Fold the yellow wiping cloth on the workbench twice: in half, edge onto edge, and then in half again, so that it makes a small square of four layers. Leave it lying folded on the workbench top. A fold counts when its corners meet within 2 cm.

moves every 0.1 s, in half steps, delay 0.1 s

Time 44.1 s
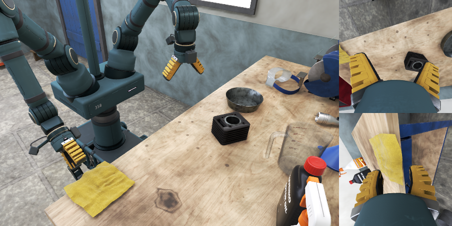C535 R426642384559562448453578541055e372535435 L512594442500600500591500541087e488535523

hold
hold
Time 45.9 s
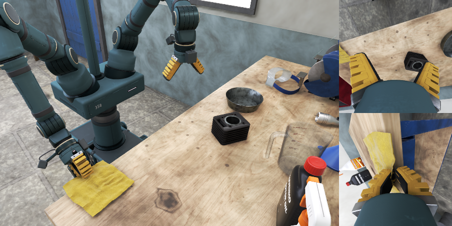C535 R433650379560562449453579540001e377543426 L512594442500600500591500541087e488535523

R509470492511500512500
R516458488514500517500
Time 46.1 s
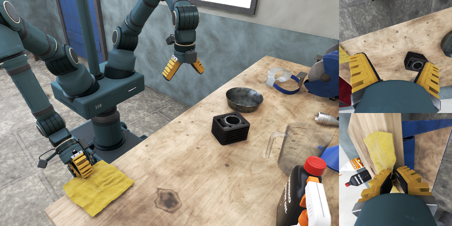C535 R433648378558564450451577542001e377542427 L511594442500600500591500541087e488535523

R519456485517500522500
R525458478520500525500
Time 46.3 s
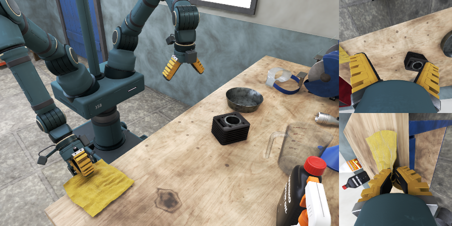C535 R435644377554570454446571545001e377539430 L512594442500600500591500541087e488535523

R528462477523500528500
R528468475525500528500
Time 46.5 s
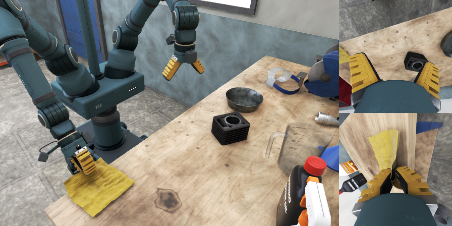C535 R437640375548578459440563550001e378536433 L512594442500600500591500541087e488535523

R529474473525500530500
R531486472525500530500
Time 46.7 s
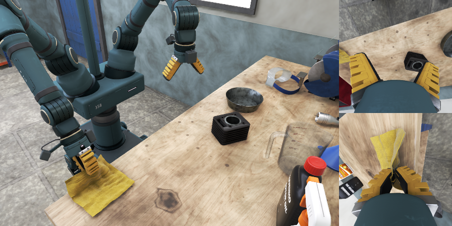C535 R440637372539586467435552556001e378536432 L512594442500600500591500541087e488535523

R536492471526500531500
R536502471526502531500
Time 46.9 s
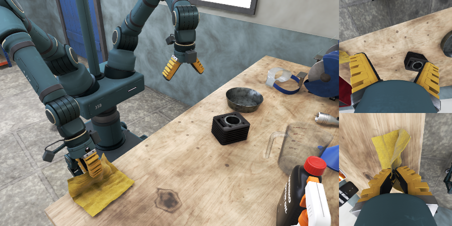C535 R444635369530592474430539559001e380539430 L512594442500600500591500541087e488535523

R535510473525500528500
R532518476523500528500
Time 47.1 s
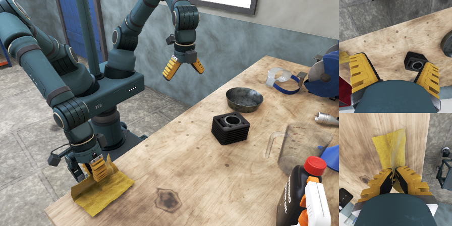C535 R447635366520597483427526563001e385543426 L512594442500600500591500541087e488535523

R528524477522500525500
R525530478518500524500
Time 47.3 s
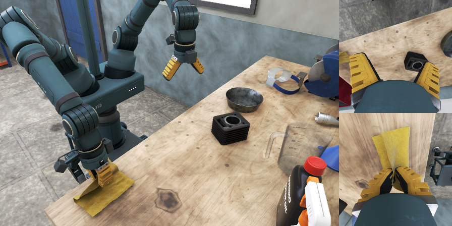C535 R451637363511599491425514564001e391549422 L512594442500600500591500541087e488535523

R523536480519500522500
R520534483515500519500
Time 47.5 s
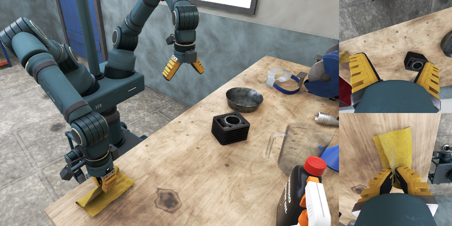C535 R453641361503600498424503565001e397555418 L512594442500600500591500541087e488535523

R516528488512500516500
R508516494507500510500
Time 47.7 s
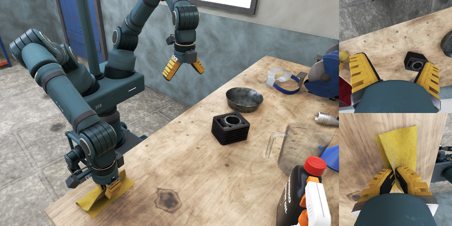C535 R455644359496600504424495565001e403562416 L512595442500600500591500541087e488535523

hold
R498500499500500500500
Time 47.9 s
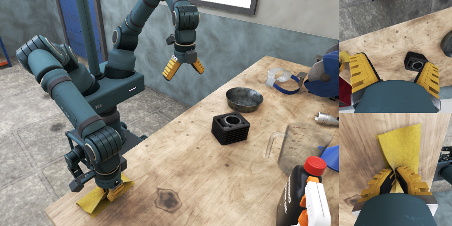C535 R456645359493600506424491565001e406566415 L512594442500600500591500541087e488535523

hold
hold
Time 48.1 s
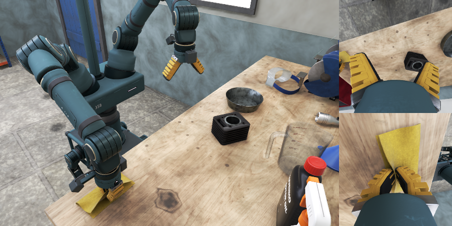C535 R456645359493600506424491565001e406566414 L512594442500600500591500541087e488535523

hold
hold
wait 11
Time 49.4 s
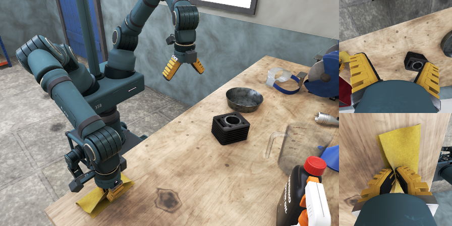C535 R456645359493600506424491565001e406566414 L512594442500600500591500541087e488535523

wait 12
R500500500500500500526
hold
hold
hold
hold
hold
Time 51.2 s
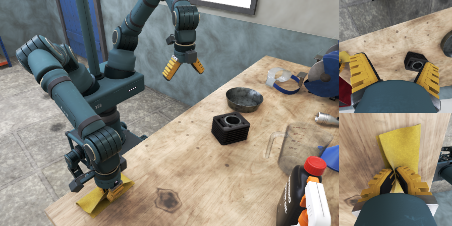C535 R456645359493600506424491565001e406566414 L512594442500600500591500541087e488535523

hold
hold
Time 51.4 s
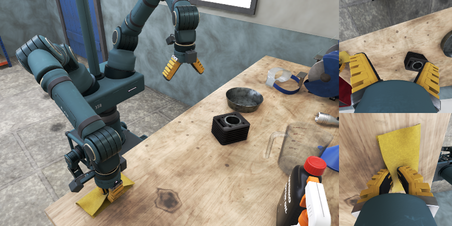C535 R456645359493600506424491565009e406566414 L512594442500600500591500541087e488535523

R502496499499500498508
R506486493495504494500
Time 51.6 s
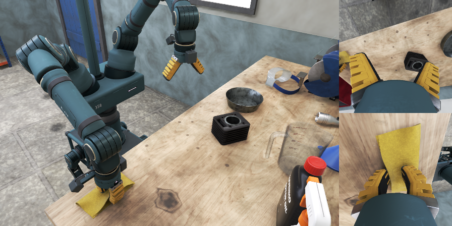C535 R456645359493600506424491565027e406566414 L512594442500600500591500541087e488535523

R509470492494506492500
R511450491492508491500
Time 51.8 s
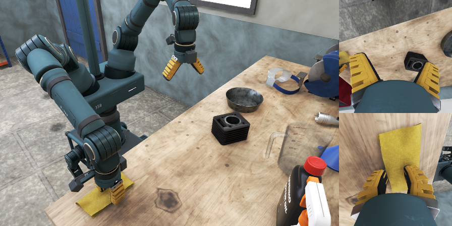C535 R456644358495600505425493566037e406565415 L512594442500600500591500541087e488535523

R508442500493510494500
R494462521495518496500
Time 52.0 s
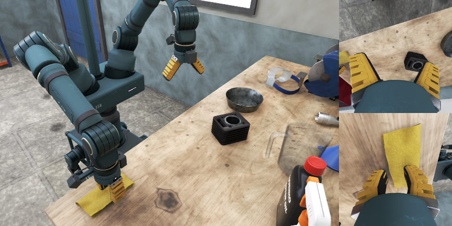C535 R457640357498600502426497568037e405563416 L512594442500600500591500541087e488535523

R478490541499528498496
R465512555500532500500
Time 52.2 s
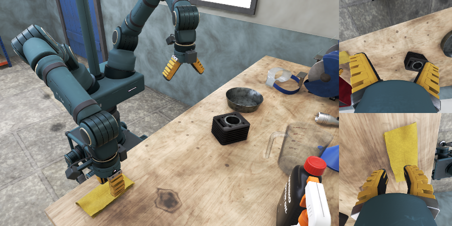C535 R457635359500600500430500572037e403558418 L512594442500600500591500541087e488535523

R465518556500532500500
R469518556500530500500
